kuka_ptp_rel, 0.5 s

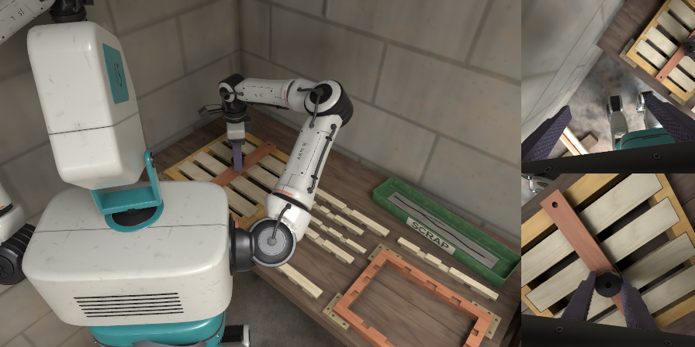R joints 124 29 -126 91 -60 74 136, 493 -170 70, 0 0 -100, 100 4 0, 40. L joints 157 16 -130 69 -29 105 -143, 414 149 365, 0 0 -100, 0 -100 0, 128. Torso joints 212. Base. Camera -392 -208 858, 72 -3 -69, -4 -100 -1

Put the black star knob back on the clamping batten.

R: PTP_REL {A1 1.51, A2 -0.98, A3 -2.31, A4 0.13, A5 1.80, A6 -1.48, A7 18.75}
R: GRIP(54.8)
L: PTP_REL {A1 0.10, A2 0.10, A3 0.00, A4 0.15, A5 0.01, A6 -0.03, A7 0.04}
